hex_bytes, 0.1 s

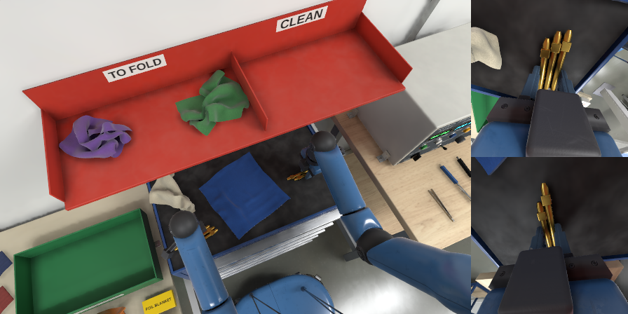R 247 976 415, -1 100 0, -40 0 92, 22. L -154 977 173, 0 100 0, 58 0 -81, 38. Base. Camera 991, -2 90 44, 100 2 0

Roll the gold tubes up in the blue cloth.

800800800800800800FF280B8067CE7FB7FE7E5FFC800800800
